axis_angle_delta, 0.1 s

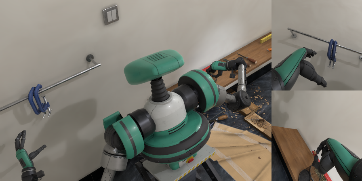R 386 -628 716, 39 9 -92, 78 49 38, 0, tips 18 35 106, 19 54 108, 7 44 65, -10 43 57, -22 42 52. L 445 504 883, 69 -72 -5, -51 -44 -74, 96, tips 15 12 123, 21 -106 124, 4 -106 125, -13 -107 122, -28 -104 102. Camera -564 498 1888, 65 -38 -66, -56 -82 -9

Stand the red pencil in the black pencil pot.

right position: 0.8 -1.0 0.4; rotation: 0.57 0.40 -0.72 9.6; thumb: 0.0 0.4 -0.2; index: 0.1 -0.4 -0.2; middle: 0.0 0.0 0.0; ring: 0.0 0.0 0.0; little: 0.1 0.0 -0.1
left position: 0.0 0.0 0.0
